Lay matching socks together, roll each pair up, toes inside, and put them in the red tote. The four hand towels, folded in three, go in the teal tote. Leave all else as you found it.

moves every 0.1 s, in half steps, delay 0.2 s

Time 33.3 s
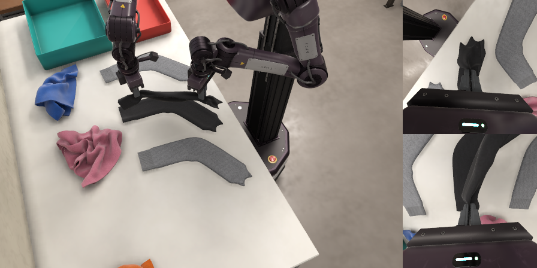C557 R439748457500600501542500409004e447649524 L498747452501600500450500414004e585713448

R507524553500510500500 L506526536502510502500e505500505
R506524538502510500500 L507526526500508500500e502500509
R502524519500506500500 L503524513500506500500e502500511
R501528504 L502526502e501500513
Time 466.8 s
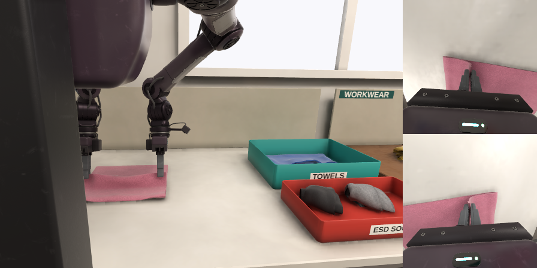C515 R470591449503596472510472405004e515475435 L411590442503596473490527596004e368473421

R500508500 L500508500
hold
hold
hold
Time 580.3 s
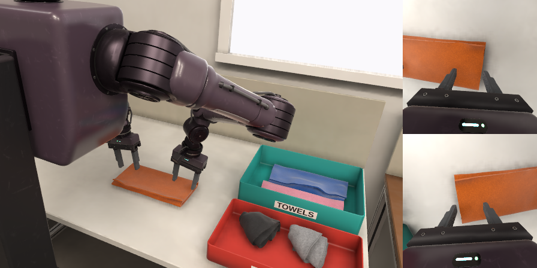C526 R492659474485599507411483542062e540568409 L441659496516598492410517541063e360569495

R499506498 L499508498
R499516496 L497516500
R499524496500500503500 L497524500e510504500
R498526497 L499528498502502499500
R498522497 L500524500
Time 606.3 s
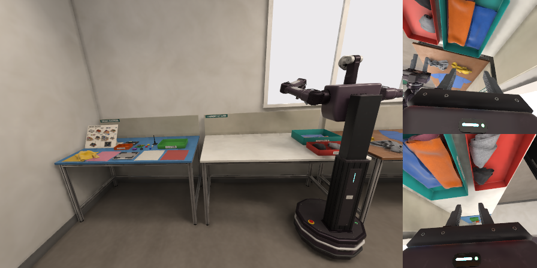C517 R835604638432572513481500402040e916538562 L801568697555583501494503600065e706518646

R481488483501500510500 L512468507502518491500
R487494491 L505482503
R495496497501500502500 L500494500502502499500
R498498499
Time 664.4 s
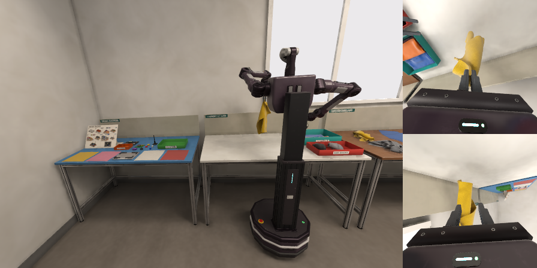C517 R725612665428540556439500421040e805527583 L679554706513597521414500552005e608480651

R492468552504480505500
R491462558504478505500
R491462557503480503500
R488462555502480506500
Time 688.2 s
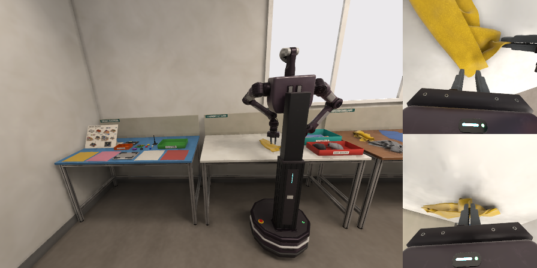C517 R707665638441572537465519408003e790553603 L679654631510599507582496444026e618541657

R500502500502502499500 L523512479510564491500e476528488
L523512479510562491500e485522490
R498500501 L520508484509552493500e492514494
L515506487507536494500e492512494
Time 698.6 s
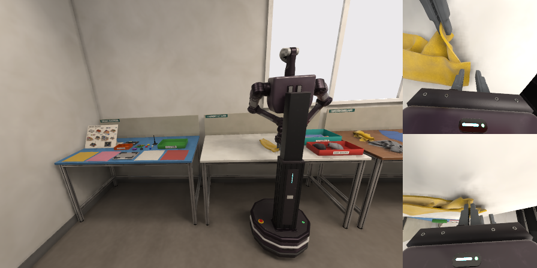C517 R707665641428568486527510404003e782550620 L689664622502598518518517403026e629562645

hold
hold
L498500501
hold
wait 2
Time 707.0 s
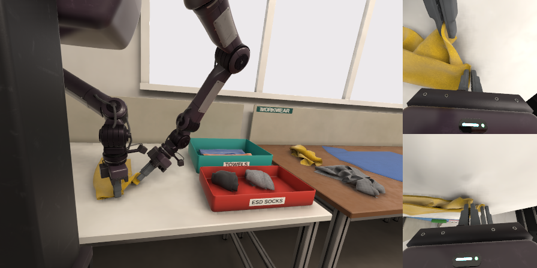C514 R447589406435568466554510416003e524473409 L437594386495599513558514420006e375488385

L494478500500496500500
L492478500498494500500
L490478500498492498500
L490480500498492498500
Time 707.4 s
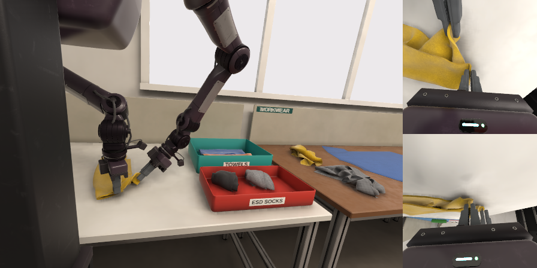C514 R447589406435568466554510416003e524473409 L436590386494599513560514421005e373487386

L490484500498492498500
L492488500498494498500
hold
hold
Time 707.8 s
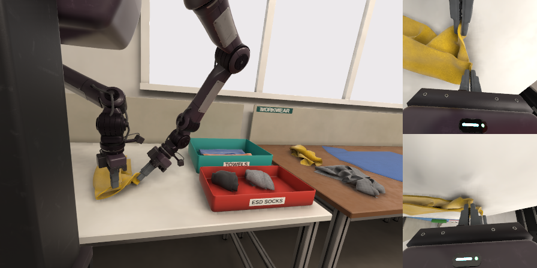C514 R447589406435568466554510416003e524473409 L435586386495599511565512425003e369486386

L498500498
hold
hold
L496494498500492500500
R500498500 L494488498498482500500
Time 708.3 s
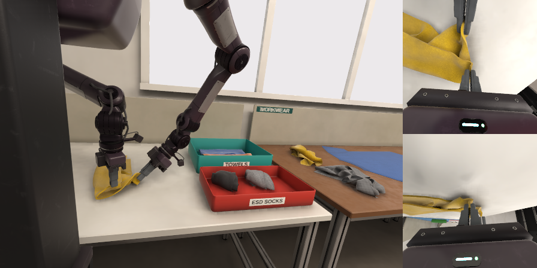C514 R447589406435568466554510416003e524473409 L434586387495599510566511425003e369486386

R500496500502502498500 L490484500498474498500
R500494498502504496500 L488482500496468498500
R498494498502504496500 L488482498496464498500
R498494498 L488482498498464498500
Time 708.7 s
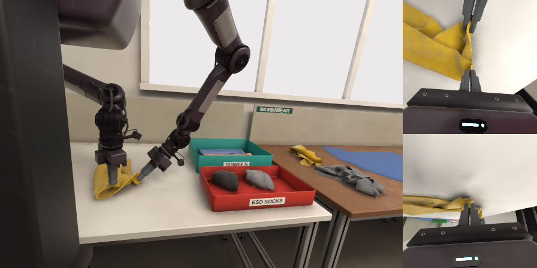C514 R447588406435568467553510416003e525472408 L433584387495599509574510434003e367486385

R500494498502502498500 L486484500498464500500
R500496498502504498500 L486484500496464500500
R498494498502504498500 L486486500496464498500
R500494496502504496500 L484488500498464498500e482494500
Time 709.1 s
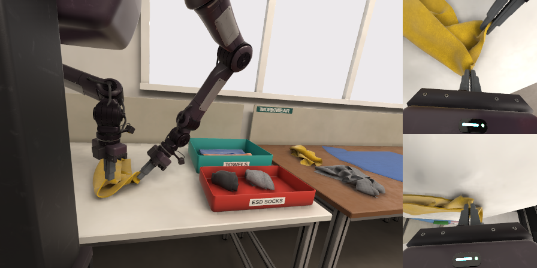C514 R447587406435570469551510415003e526471408 L430580387494600505590507456002e364488384

R500494498504506494500 L484490500498466498500e486484508
L490494500500480498500e492488508
hold
hold
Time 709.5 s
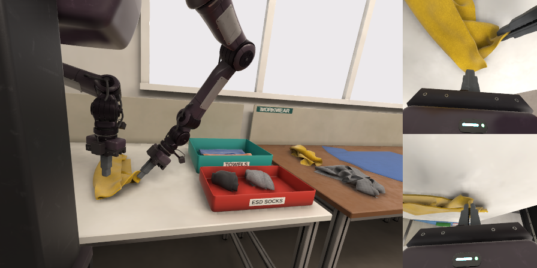C514 R448587406436572473548510413003e528470407 L427577387495600501598505482000e360486383

L500498498500500500500
L498500498
hold
L502500496500500500536
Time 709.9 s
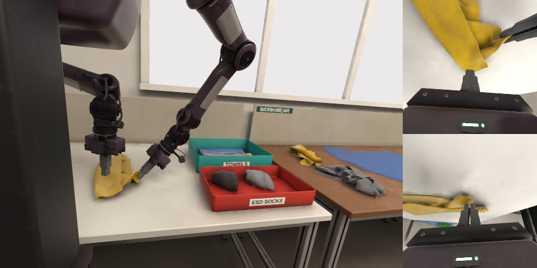C514 R448586406436573474548511413003e529470407 L427577388495600501599505485000e360486384

L510500494500500498500
L520504494
L528508493500500496500
L530510493
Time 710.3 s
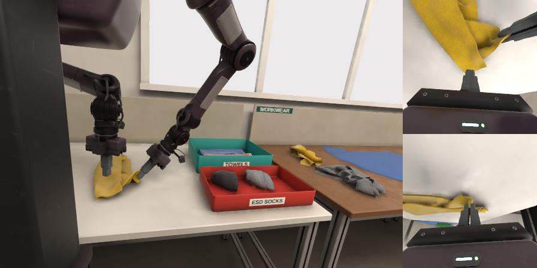C514 R448586406436573474548511413003e529470407 L430578387496600501599504485000e361487384

L524514493498500496500
L518518492498500496500
L514520494500500496500
L510522496
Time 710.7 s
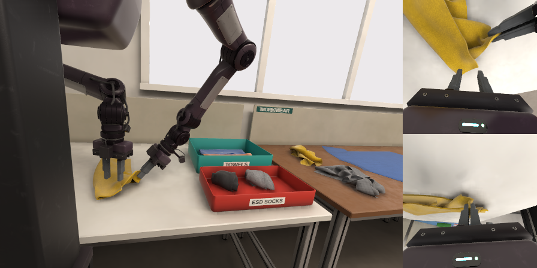C514 R448586406436573474548511413003e529470407 L435580386499600500599501485036e365488383

L506526496
L504528496
L502528496
L500526498
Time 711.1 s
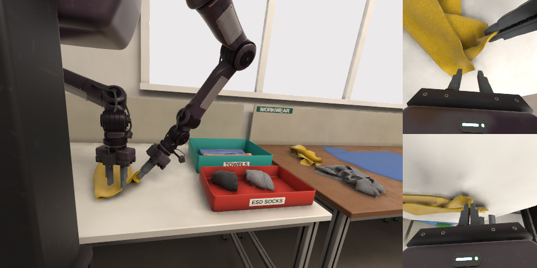C514 R448586406436573474548511413003e529470407 L437586386500600500599500485036e367490382

L498524500
L498520498
L498516498
L498510498
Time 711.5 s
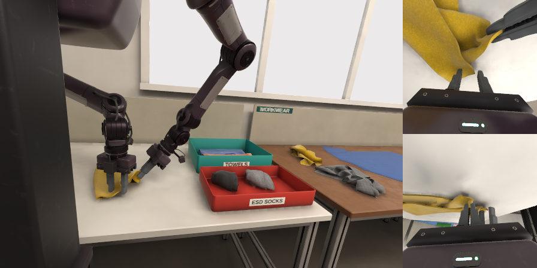C514 R448586406436573474548511413003e529470407 L437592386500600500599500485036e369492381

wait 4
L498502498
hold
hold
hold
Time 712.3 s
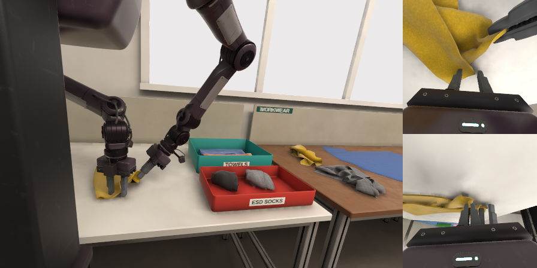C514 R448586406436573474548511413003e529470407 L437594386500600500599500485036e369492381

hold
L498502498
hold
L498502496
hold
hold
L498502498500500500497
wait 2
L498502496500500498496
L500502496500500498497
hold
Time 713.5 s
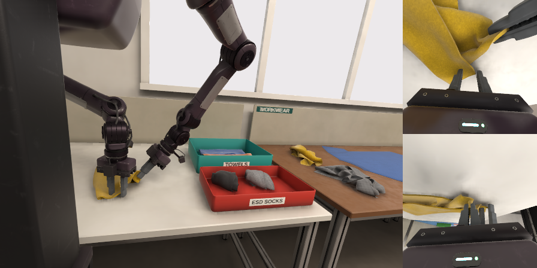C514 R448586406436573474548511413003e529470407 L437594386500600501599500485032e369492381

L500502498498500500497
hold
L500500498500500498497
hold
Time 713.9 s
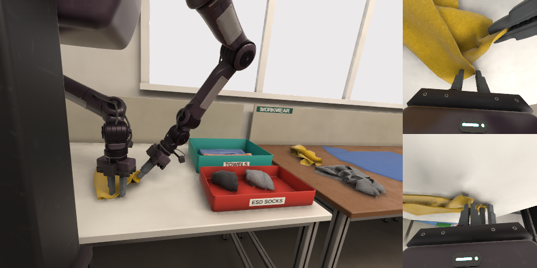C514 R448586406436573474548511413003e529470407 L437594386499600500599501485028e369492381

L500502496500500500497
hold
L500502496500500498497
hold
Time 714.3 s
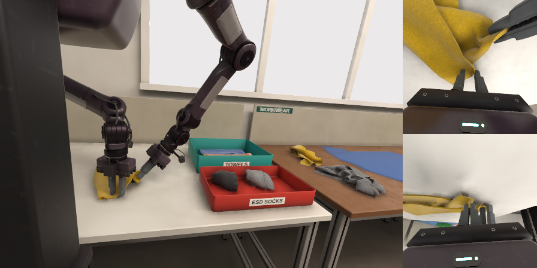C514 R448586406436573474548511413003e529470407 L437594386499600500599501485022e369492381

L500502498500500500497
hold
L500502498500500498497
hold
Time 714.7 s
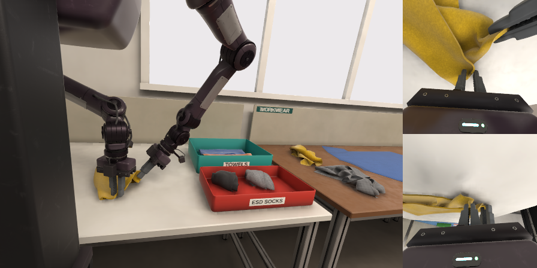C514 R448586406436573474548511413003e529470407 L437594386499600500599501484016e370492381

L500502496500500500497
hold
L500502498498500498497
hold
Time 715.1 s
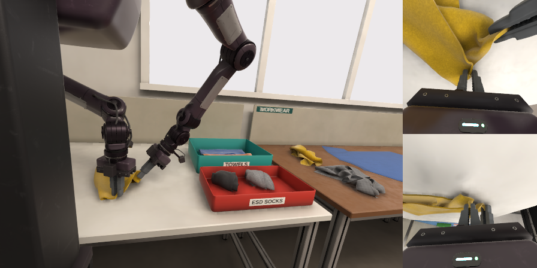C514 R448586406436573474548511413003e529470407 L437594386499600501599501484011e369492381

L500504498500500498497
hold
L500502496500500500500
hold
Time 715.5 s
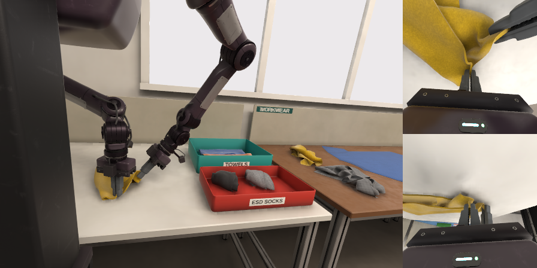C514 R448586406436573474548511413003e529470407 L437594386500600500599500484003e369492381

hold
L500502496500500498508
hold
hold
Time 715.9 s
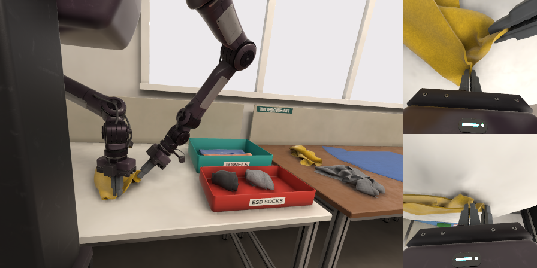C514 R448586406436573474548511413003e529470407 L437594386500600500599500485003e369492381

hold
hold
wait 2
L500502498500500500490
hold
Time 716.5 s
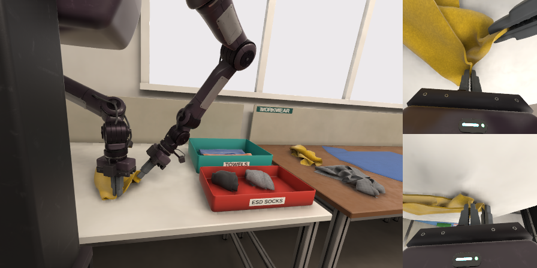C514 R448586406436573474548511413003e529470407 L437594386500600500599500484004e369492381

hold
hold
hold
hold
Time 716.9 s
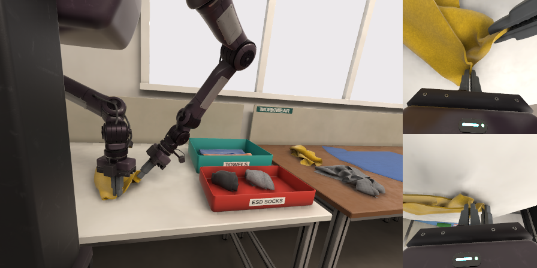C514 R448586406436573474548511413003e529470407 L437594386500600500599500484003e369492381

hold
R498498498 L498494498
R498498498500500498500 L496482498500498498500
R498496498 L492470498498494498500
R498496496502500498500 L486462498498492500500
R498496496502502496500 L482458498500488500500
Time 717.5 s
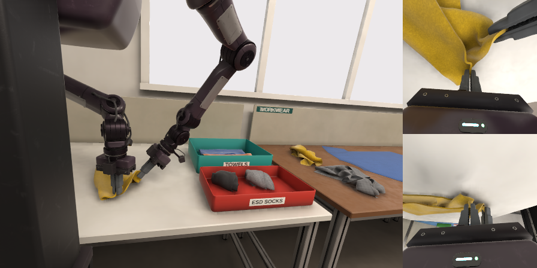C514 R448586406437573474548510413003e529470407 L437591386501600500599499486003e367492381

R498494498502504496500 L480458500500482500500
R500494498504504496500 L476460501500480500500
R500494498504502494500 L472462503500478500500
R500494498502502494500 L470468503500476500500
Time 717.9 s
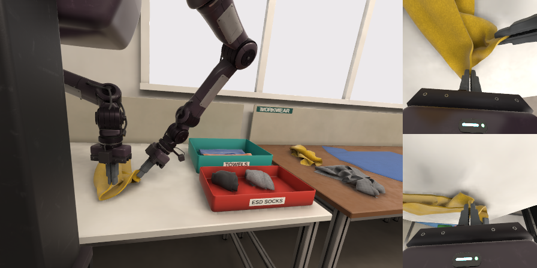C514 R447585406438575476547511412003e529469407 L433583386501600500600499497003e362490381

R500494500502504494500 L472476501498476500500
R500492498504506492500 L472482501498470500500
R500492498506508490500 L474484503496466500500e476488499
R500492498508510490500 L474488503496464498500e476480507
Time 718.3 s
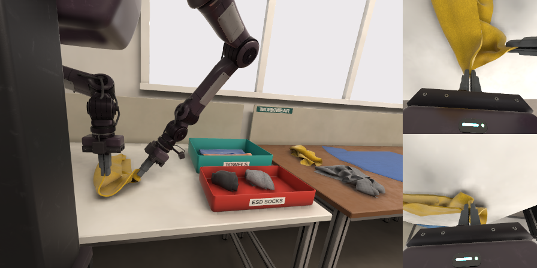C514 R448584406441578480545511411003e531468407 L427576387501600499599499515003e355489380

R500492498508510490500 L476490503496464498500e474484501
R498492496506508490500 L474490503494464498500
R498492496506508490500e506500494 L474492503494464500500e474488495
R500492496506508490500e508504490 L474494503496464498500e476482501
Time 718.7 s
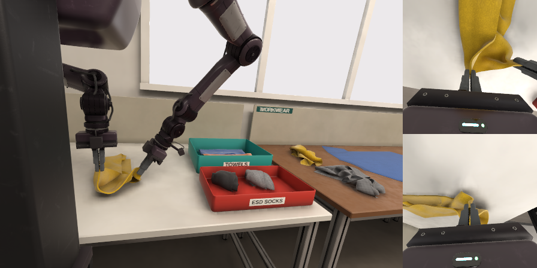C514 R448583406446583488540512409003e533466406 L422574388503600496591499541003e350486380

R502492498506508490500e508502492 L476494503498464498500e470486493
R500490498506510488500 L478496501498464494500e464494481
R500490498506510488500 L478498501498464490500
R500490498506508488500 L476498501498464488500
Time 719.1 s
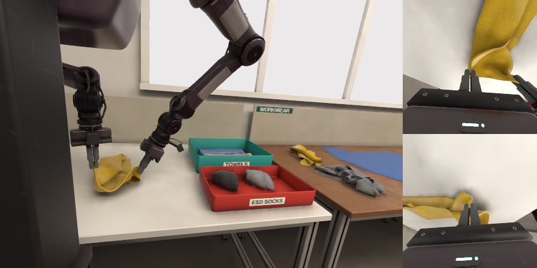C514 R448581406452588495535514407003e534466405 L416572389506600495576499565003e344483378

R500492496506508488500 L478498503500464488500e457504455
R498492496506508490500 L478498503500466488500e461504453
R500490498506508490500 L478498501500466488500
R502490498506508488500 L478498503500466488500
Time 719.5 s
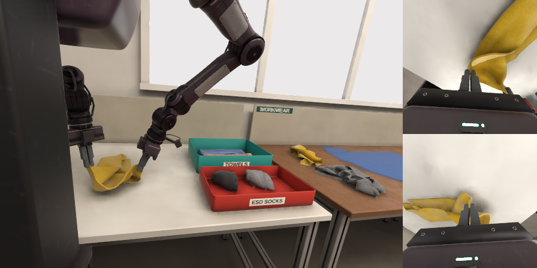C514 R448579406460592502530515406003e534466405 L412572390515599497556494583003e334483370

R502490498506510488500 L478498501498464490500
R500490498506510490500 L478498503500464490500
R500490498506508490500 L478500503502466488500
R500490498506508488500 L478498503506466488500
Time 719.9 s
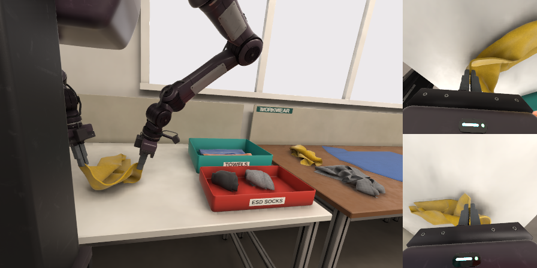C514 R449577406468594509525517405003e533466406 L407572391524597501531491595003e326482361

R502490498508508486500 L476498503508466490500
R502490496506508488500 L476500503508466490500
R504490498506508488500 L476500505510466490500
R504490498506508488500 L476500505510466490500
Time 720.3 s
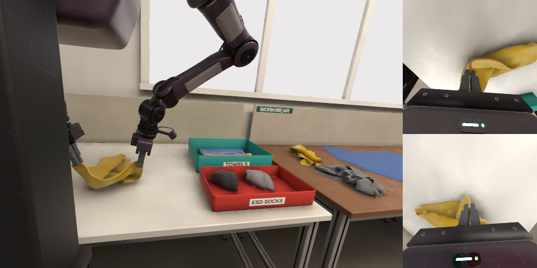C514 R449575406477596515522520405003e530467407 L401572393530595513505485599003e319480350

R504490498506508488500 L476498503508466490500
R502492500506506490500 L480498504508472492500
R502494498506504492500 L486500502506482494500
R502496498 L494500498502490496500
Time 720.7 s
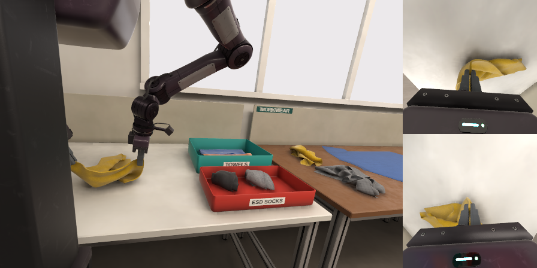C514 R450573406486597521518523404003e527469409 L396572394531591526479480596003e314477340

hold
hold
hold
hold
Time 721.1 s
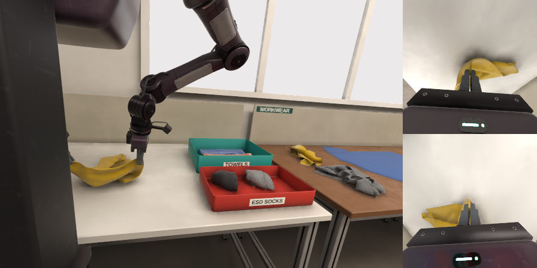C514 R450573406489597523517524405003e525470410 L394572394532590530472478594003e313475337

hold
R504500498 L504498498
R504502498500502500500
hold
hold
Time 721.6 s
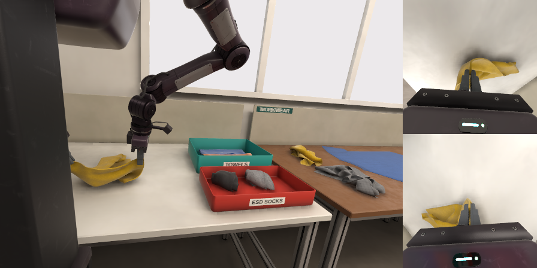C514 R450573406489597523517524405003e525470410 L395572394532590530472479594003e313475337

hold
R500486506504500500500 L498488504504500502500
R500472514506500502500 L496476512508502504500
R502460520510500502500e508478506 L493462522512504504500
R501450526512500500500 L491452528514504506500
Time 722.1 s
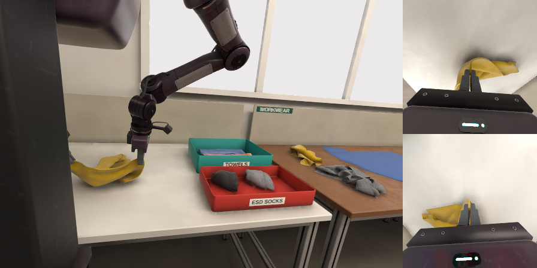C514 R450571407489596524517526405003e526469410 L395570395531590531473477593003e313475336

R499444532514500500500 L491448532514504506500
R497444536514498502500 L491446534514504506500
R497444536514498502500 L489446538516504506500e492476508
R497442538516500500500 L491444538516506506500
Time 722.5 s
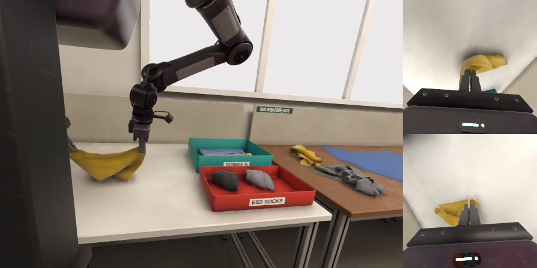C514 R449560413487594532517534408003e528464411 L392560401528588539477467591003e311471336

R495442538516500500500 L491444538516504506500
R495442540514500502500 L491444540516502504500
R495442544516500502500 L491440544516502504500
R495440546516500502500e502472508 L489438546516502504500
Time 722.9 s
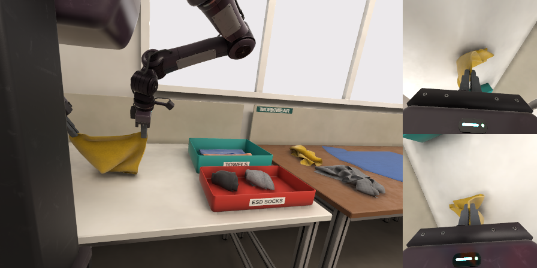C514 R449549421486590541517543411003e529460411 L390549409526585547482457588003e309467337

R495438548516500502500e500470508 L491438548516500502500
R493436550516500502500e502474508 L491438548516500502500
R493436552516500502500e500476506 L489436550516500502500
R493438552516500502500e502476504 L489436552516500504500
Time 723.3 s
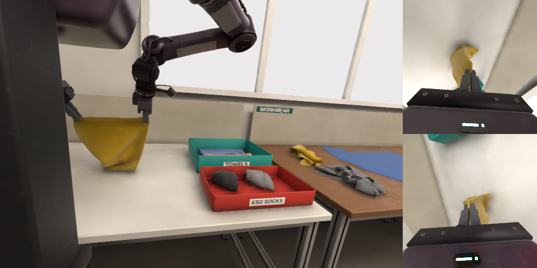C514 R447536431484585551517553417003e530454412 L388536420524579556484446583003e308463338

R491440552516502502500e502478502 L491438552516500504500
R493442554516502502500e502478502 L491442552516498502500
R493442554516500502500e500478504 L491444552514498502500
R491444552514500502500 L491446552512500502500
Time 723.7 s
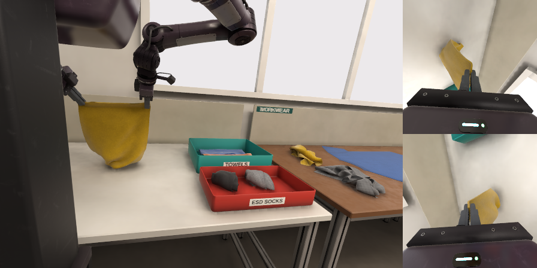C514 R445522443483578560515563423003e530449413 L385522431522573565486437576003e308460340

R491446552514500502500 L491446552512500502500
R491448554512500502500 L491446554512500502500
R491448552512500502500 L491448554512500502500
R491450552512500502500 L491448554512500502500
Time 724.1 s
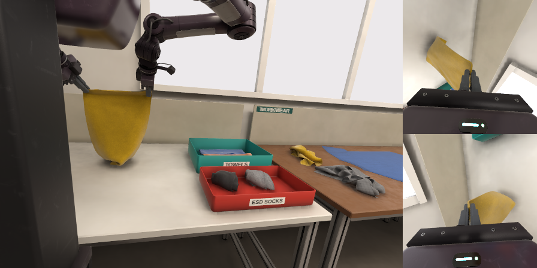C514 R443510456481571568514570430003e530445414 L383510443521566572486429570003e308460345

R491450554512500502500 L489452554512500502500
R491452554512500502500e494484504 L491452554512500502500
R491452556512500502500e492484504 L491454554512498502500
R491456554512500502500e492490504 L489454554512498502500
